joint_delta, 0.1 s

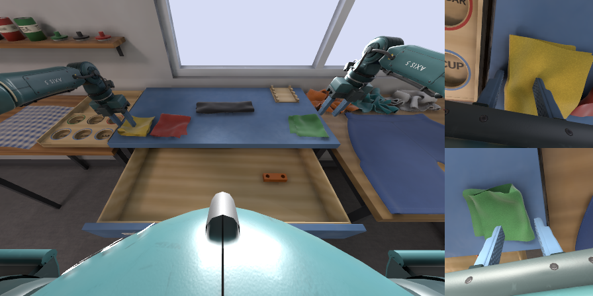R joints 97 49 -98 58 -79 84 7, 582 -404 879, 8 11 -99, 1 -99 -11, 47. L joints 97 45 -114 55 -68 73 3, 586 397 816, 6 -12 -99, -3 -99 11, 46. Torso joints 287. Base. Head 0 49. Camera 106 0 1212, 66 0 -75, 0 -100 0

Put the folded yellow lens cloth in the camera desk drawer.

R500498500497500501499500 L493496501493503497495500 B500500500
